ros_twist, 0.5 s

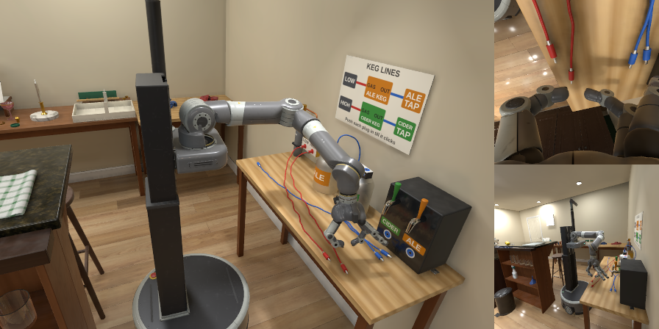R 518 -433 858, 6 -22 -97, 98 -18 10, 25, tips 0 -25 157, 30 125 157, 0 23 160, -30 122 159. Base. Camera -102 -1112 1610, 28 84 -47, 95 -30 4

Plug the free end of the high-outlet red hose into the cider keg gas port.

twist: {linear: {x: -0.008, y: 0.000, z: -0.031}, angular: {x: -0.14, y: 0.13, z: 0.14}}
gripper: {position: 0.025}
thumb: {thumb_x: 0.000, thumb_y: 0.000, thumb_z: 0.000}
index: {index_x: 0.000, index_y: 0.000, index_z: 0.000}
middle: {middle_x: 0.000, middle_y: 0.000, middle_z: 0.000}
ring: {ring_x: 0.000, ring_y: 0.000, ring_z: 0.000}
cmd_vel: {linear: {x: 0.000, y: 0.000}, angular: {z: 0.000}}
